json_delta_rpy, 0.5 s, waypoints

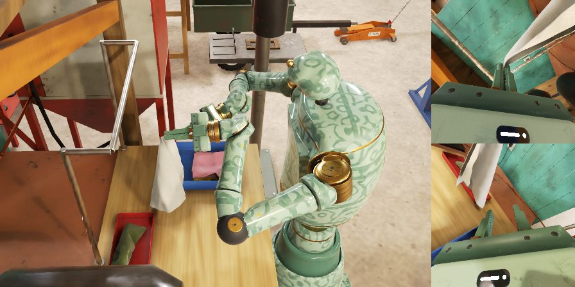R 480 -74 258, 81 49 -31, 52 -40 75, 42. L 536 110 412, 99 2 -10, -8 74 -66, 2. Base. Camera 403 1072 1235, 0 -75 -66, -100 1 0

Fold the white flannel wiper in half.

{"right": {"position": {"x": -13.5, "y": 6.2, "z": -22.6}, "rotation": {"roll": 16.1, "pitch": 7.4, "yaw": 2.1}, "grip": 0.36}, "left": {"position": {"x": -1.1, "y": 0.1, "z": 5.7}, "rotation": {"roll": 17.6, "pitch": 2.9, "yaw": 0.7}, "grip": 0.00}, "base": {"forward": -0.1, "left": 0.1, "turn_left": 0.0}}
